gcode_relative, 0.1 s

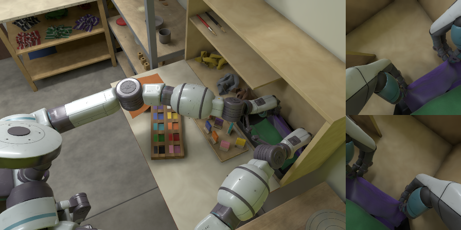R 1151 -294 117, 59 1 -81, 81 3 59, 0, tips 24 52 151, 31 71 154, 7 68 153. L 1151 -108 115, 59 -1 -81, -81 3 -59, 0, tips 22 -52 151, 30 -71 155, 6 -66 152. Base. Camera 418 -595 1088, 26 55 -80, 90 -43 0

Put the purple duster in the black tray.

T1 G91 G1 X-6.9 Y0.3 Z-4.7 A0.0 B0.8 C-0.1 S0.0
T2 G91 G1 X-7.6 Y1.3 Z-5.4 A0.2 B1.0 C-0.1 S0.0
